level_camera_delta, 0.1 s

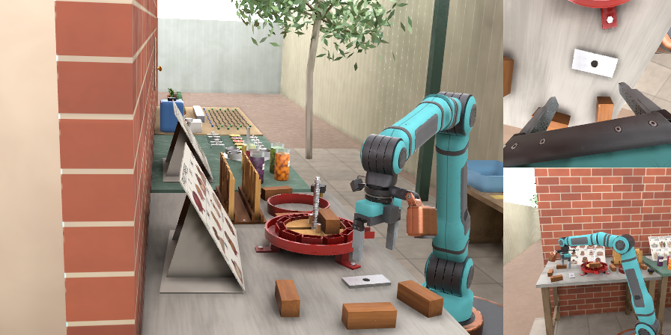R 300 492 1303, 0 100 1, 76 0 65, 110. Camera 594, 1 23 97, 100 -4 0

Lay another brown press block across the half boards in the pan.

R486517422499532499500
